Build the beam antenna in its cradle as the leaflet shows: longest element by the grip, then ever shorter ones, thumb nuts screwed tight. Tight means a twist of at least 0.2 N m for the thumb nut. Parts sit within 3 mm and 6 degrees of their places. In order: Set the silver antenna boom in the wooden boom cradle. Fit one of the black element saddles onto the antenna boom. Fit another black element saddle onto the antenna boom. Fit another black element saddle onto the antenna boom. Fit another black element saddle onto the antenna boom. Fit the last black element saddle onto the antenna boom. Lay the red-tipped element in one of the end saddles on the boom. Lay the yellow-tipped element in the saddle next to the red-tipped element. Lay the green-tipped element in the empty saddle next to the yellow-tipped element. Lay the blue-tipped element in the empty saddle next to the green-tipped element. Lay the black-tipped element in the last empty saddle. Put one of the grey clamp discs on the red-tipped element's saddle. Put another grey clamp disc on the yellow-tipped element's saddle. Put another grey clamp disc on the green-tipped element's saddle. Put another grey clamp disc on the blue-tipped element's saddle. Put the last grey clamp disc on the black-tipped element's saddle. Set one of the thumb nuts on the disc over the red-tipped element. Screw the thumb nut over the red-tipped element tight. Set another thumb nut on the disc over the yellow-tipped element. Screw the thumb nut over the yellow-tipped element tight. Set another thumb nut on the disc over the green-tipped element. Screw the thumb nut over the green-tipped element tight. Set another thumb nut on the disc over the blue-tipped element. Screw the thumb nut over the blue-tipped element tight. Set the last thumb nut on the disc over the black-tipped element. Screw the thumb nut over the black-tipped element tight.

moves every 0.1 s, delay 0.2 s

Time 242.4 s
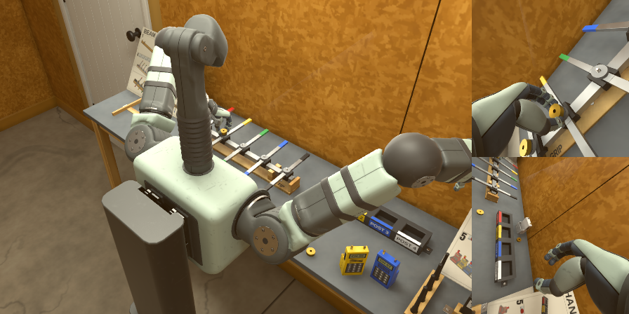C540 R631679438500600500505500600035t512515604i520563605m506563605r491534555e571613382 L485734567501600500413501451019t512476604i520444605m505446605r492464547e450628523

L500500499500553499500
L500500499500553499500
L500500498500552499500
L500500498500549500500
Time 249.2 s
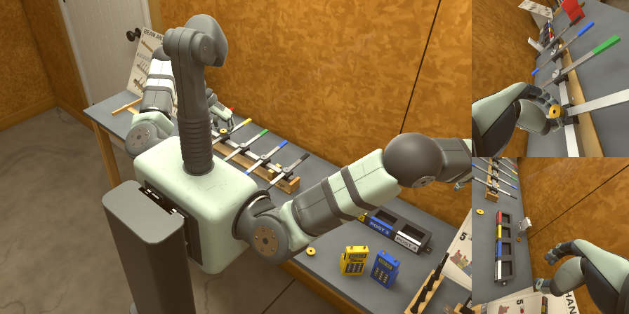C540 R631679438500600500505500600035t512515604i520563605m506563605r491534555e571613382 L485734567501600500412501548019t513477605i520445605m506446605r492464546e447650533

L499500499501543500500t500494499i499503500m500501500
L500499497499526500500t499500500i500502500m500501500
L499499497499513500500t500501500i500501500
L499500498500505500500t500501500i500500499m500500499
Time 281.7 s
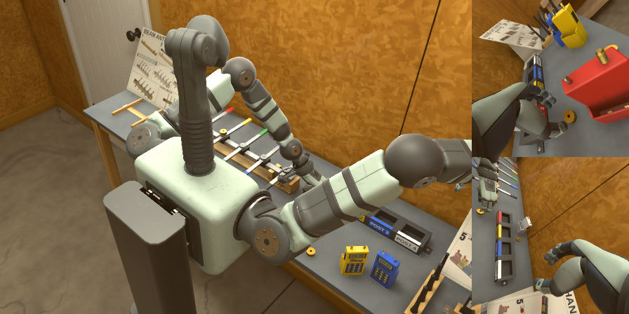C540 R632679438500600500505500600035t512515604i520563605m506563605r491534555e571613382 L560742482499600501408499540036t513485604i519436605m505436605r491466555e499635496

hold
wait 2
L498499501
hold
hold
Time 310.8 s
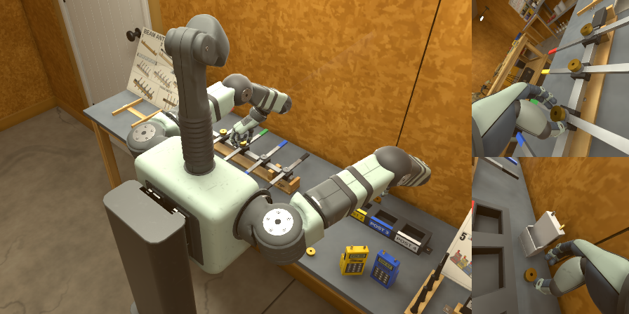C540 R615742495489599500505500600035t512515604i520563605m506563605r491534555e583654425 L504734550500600500588500547029t512482604i520441605m505440605r491466556e498658509

Lt500497500i500504500
Lm500503500
Lt501495499m500502499
Lt502483495i499508498m499508497r500500498
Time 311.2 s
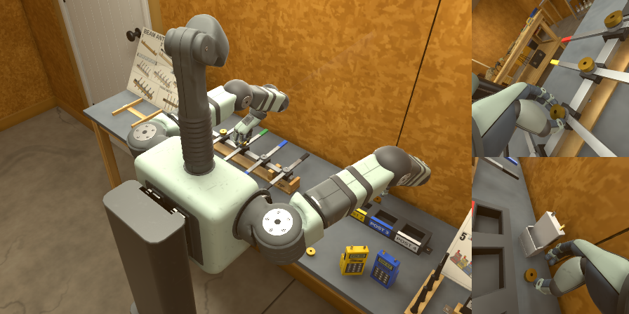C540 R615742494489599501505500600035t512515604i520563605m506563605r491534555e583654425 L504734549499600500584500555022t512479604i520444605m505445605r491466556e497659509

L498500499t503473489i498513495m499512494
L497500500t502476491m499510495r500500497
Lt502477492i498513496m500509497
Lt502479493r500500498
Lt502481494i498512497m501507498r500500498
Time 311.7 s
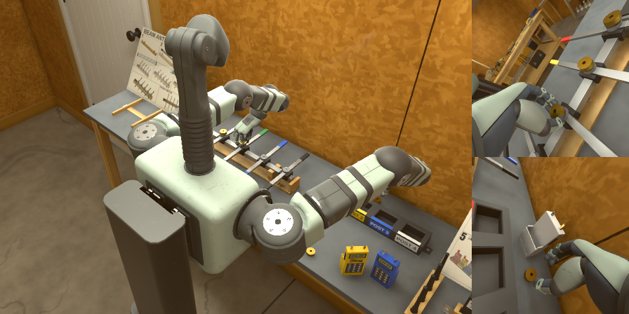C540 R615742494489599501505500600035t512515604i520563605m506563605r491534555e583654425 L504734550499600500584501555018t512477604i520445605m504448604r491466553e497660509

Lt502483495i499509498m500506498r500500498
L497500499500512499500t502487496i499507498m500504498r500500498
L496500500499533499500t502489497i499506498m500503499r500499498
L496500500499548499500t502493499i499504499m500502500r500499498e496465496
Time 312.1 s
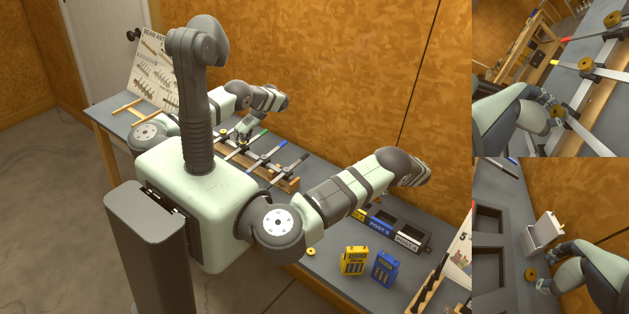C540 R615742494489599501505500600035t512515604i520563605m506563605r491534555e583654425 L504734550500600500588500548019t512477604i520445605m505448605r491466550e497658509

L496500500500553499500t502494499m500501500r500499498e492457495
L497500500501555499500t502492498e490461494
L498500501501555499500t501490498m501502499r500499499
L498500501500555500500t500489497i500505498r500499499
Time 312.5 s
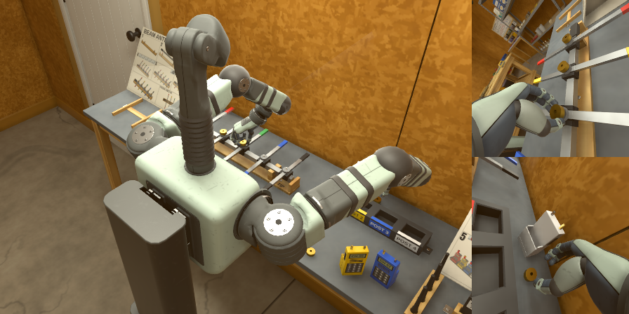C540 R615742494489599501505500600035t512515604i520563605m506563605r491534555e583654425 L503734550500600499598499483020t512479604i520445605m505448605r491465548e493640507

L498500501500555500500t501487497i499506498m500503499
L498501501500555499500
L499500500500555499500t501486496i499507498m500504498
L499500500500553499500t501486496
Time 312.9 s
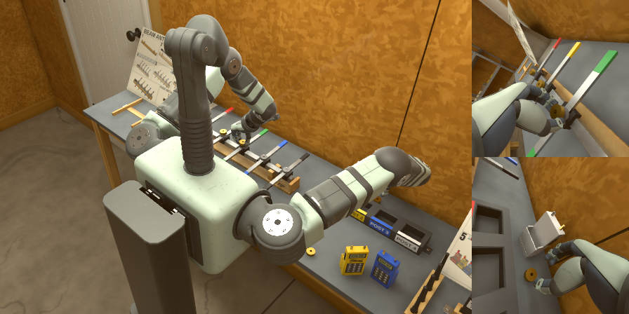C540 R615742494489599501505500600035t512515604i520563605m506563605r491534555e583655425 L503734550500600499552499414019t512478604i520445605m505447605r491464547e487627505

L499501500500549499500i499509498m500505498
L499500499500546499500
L499500499500545500500
L499501499500544500500
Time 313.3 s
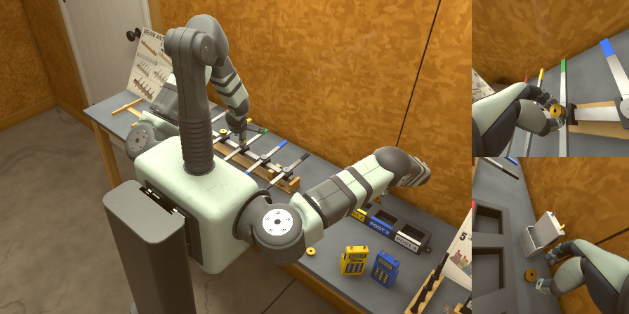C540 R615742495489599501505500600035t512515604i520563605m506563605r491534555e583655425 L503734550500600499476499403019t513477604i520444605m505447605r491464547e473621510

L499501499500546499500
L499501499499550499500
L499501499500553500500t501489497
L499501498500555500500e487522517
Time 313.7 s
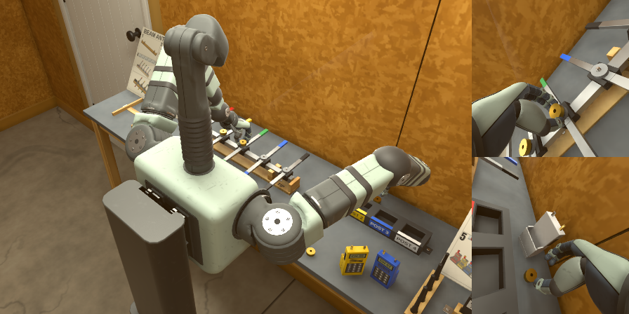C540 R614742495489599500505500600035t512515604i520563605m506563605r491534555e583655425 L503734551501600500414500450019t512477604i520444605m505447605r491464547e456624520

L499501498500556500500
L499501499500556500500
L499501499500555500500
L499501498500555500500
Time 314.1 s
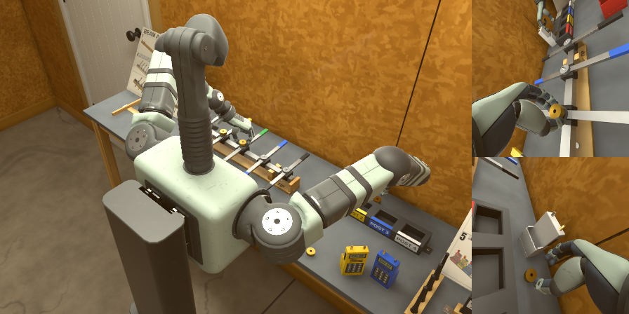C540 R615742495489599500505500600035t512515604i520563605m506563605r491534555e583654425 L503734551501600500402501521019t511477604i520444605m505447605r491464547e454633526

L498501498500555501500
L498501499500555501500
L498501499500555501500i499508498m500504499
L497501499501555500500
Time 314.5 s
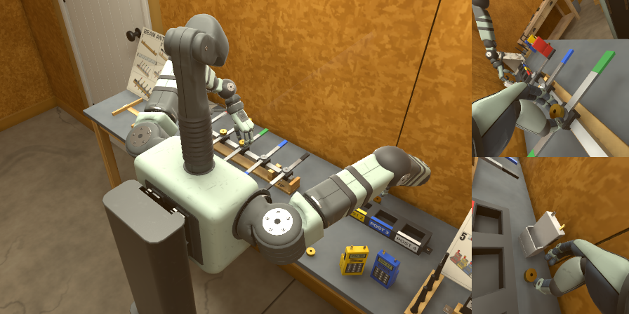C540 R615742495489599500505500600035t512515604i520563605m506563605r491534555e583654425 L504734550501600500451501587019t511477604i520445605m505447605r491464547e462648529

L497501499501555500500t503489498
L498501499501555501500
L498501499501546501500t502494499i499504499m500503499
L498501499501528501500t500499500i500501500m500501500
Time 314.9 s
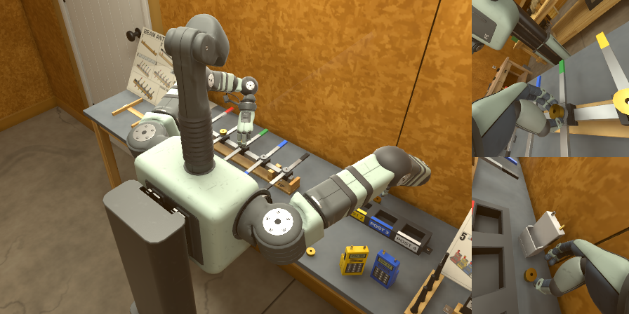C540 R615742494489599501505500600035t512515604i520563605m506563605r491534555e583654425 L503734550502600499533500595019t511477604i520444605m505446605r491464547e473661527

L498501499500513501500t499500499i500499500m500499500
Lt499500499
Lt500500499i500499500m500498500
Lt500501500i500499500
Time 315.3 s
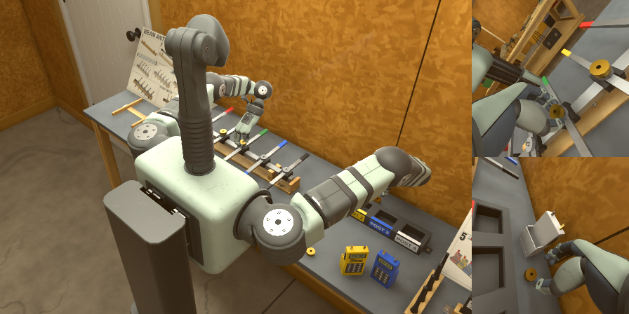C540 R615742494489599501505500600035t512515604i520563605m506563605r491534555e583654425 L503734550501600499566500575022t511479604i520443606m505446605r491464547e478663525

Lt500504500i500495500m500495500
Lt501508501i500494500m500491500r500501504
L499499499501499500500t502506501m500491500r500502505
L500498498502495501500t502503501m500496500r500502506
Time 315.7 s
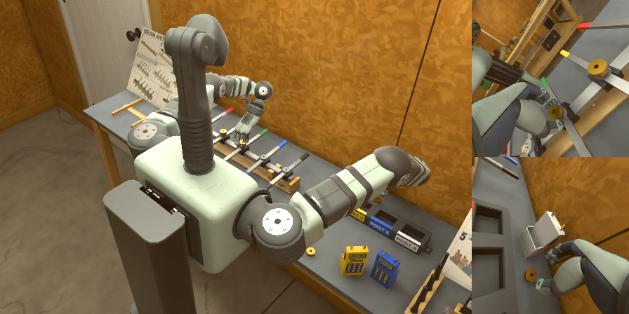C540 R615742495489599500505500600035t512515604i520563605m506563605r491534555e583654425 L503735550500600499565500576027t510481604i520440606m505442605r491464547e478663525

L500498498501478501500t501500500r500501504
L499499498501458500500r500500503
L498499499501449499500
L498499499500447499500
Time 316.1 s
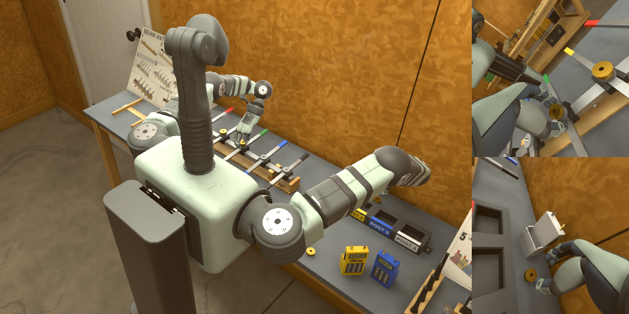C540 R615742494489599501505500600035t512515604i520563605m506563605r491534555e583654425 L504734550499600501536499593036t512485604i520437606m505436605r491466554e473660527

L498499498500447499500r500500501
L499499498500447500500
L500499498500447500500e481466496
L500499499501447499500
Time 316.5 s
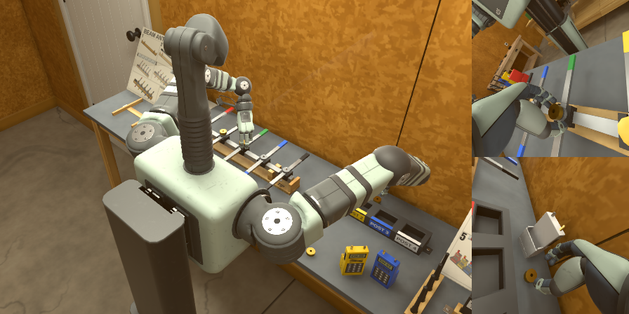C540 R614742495489599500505500600035t512515604i520563605m506563605r491534555e583654425 L503734550499600500456499590036t512485604i520437606m505436605r491466555e464648529

L499499499501447499500
L499499499501447499500
L500499499501447500500
L500499499500447500500
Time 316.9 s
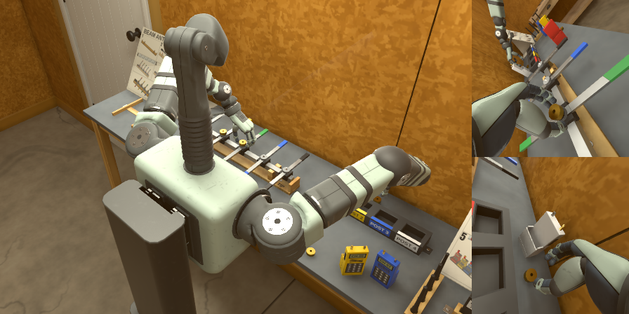C540 R615742494489599500505500600035t512515604i520563605m506563605r491534555e583654425 L503734550500600500408500538036t512485604i520437606m505436605r491466555e456633525

L500499499501448500500
L499499499501447500500
L500498499501451500500
L500498499501454500500
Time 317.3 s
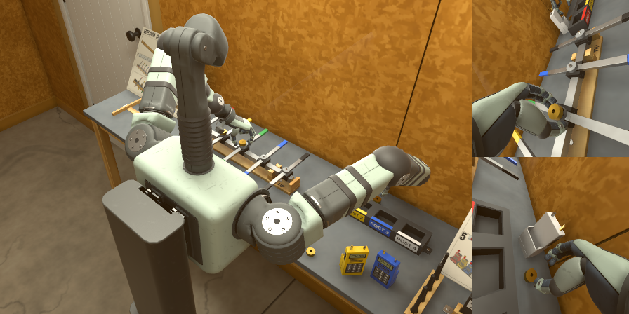C540 R614742495489599500505500600035t512515604i520563605m506563605r491534555e583655425 L503735550499600500409499458036t512485604i520437606m505436605r491466555e457624519

L501499499501455500500
L501500499501456500500
L501499499501455500500
L500500499501451500500
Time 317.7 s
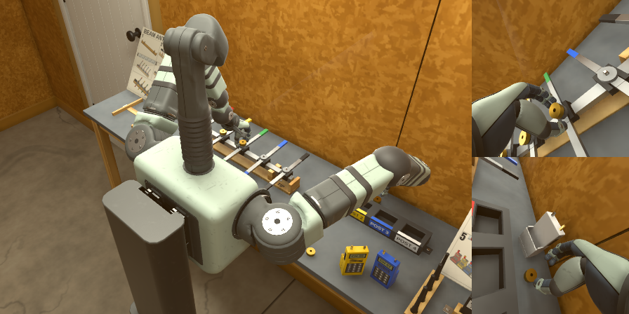C540 R615742494489599500505500600035t512515604i520563605m506563605r491534555e583655425 L503734550500600500459500409036t512485604i520437606m505436605r491466555e474621510

L500500500501448500500
L500500499500446500500
L500500499500445500500
L500501499500446500500
